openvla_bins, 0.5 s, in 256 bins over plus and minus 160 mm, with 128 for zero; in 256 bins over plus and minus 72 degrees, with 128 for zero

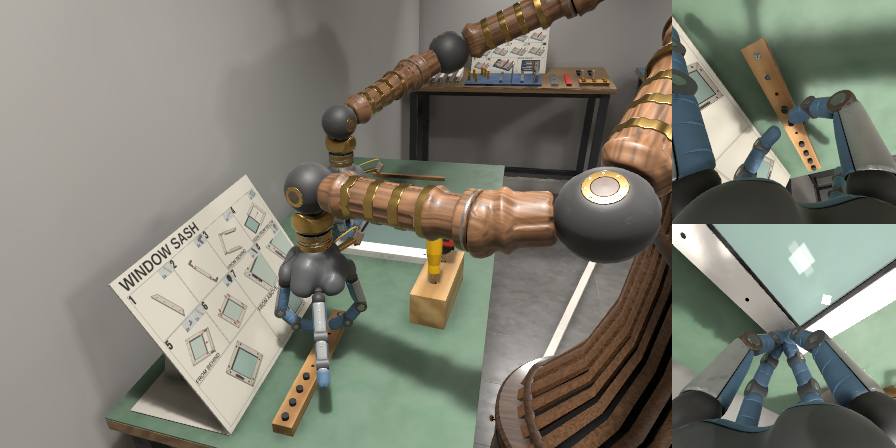R 24 14 1298, 6 89 45, -26 45 -85, 0, tips 0 -11 181, 12 -2 181, 1 8 181, -11 -1 181. L -25 192 929, 6 88 47, 100 -7 1, 22, tips 0 21 163, 146 0 158, 0 -21 163, -146 0 157. Base. Camera 653, -6 -89 -46

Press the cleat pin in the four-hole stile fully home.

126 109 118 128 128 128 8 128 118 131 140 127 132 128 141 132 116 127 133 128 128 128 128 128 128 29 128 128 128 128 128 128 128 128 128 128 128 128 128 128 128
